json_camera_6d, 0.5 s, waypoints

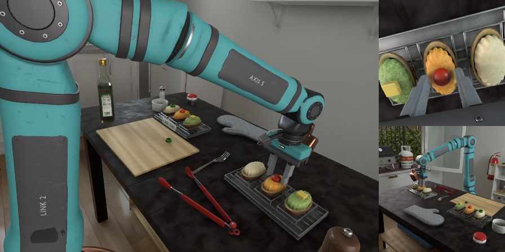R 259 146 653, -8 90 44, -56 -40 72, 39. Camera 474, 8 -90 -44
{"arm": {"position": [0.259, 0.146, 0.653], "rotation": [-0.823, 0.187, -0.536, -0.562, -0.404, 0.722], "gripper": 0.039}}

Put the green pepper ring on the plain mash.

{"arm": {"position": [0.214, 0.091, 0.669], "rotation": [-0.823, 0.188, -0.536, -0.562, -0.404, 0.722], "gripper": 0.039}}
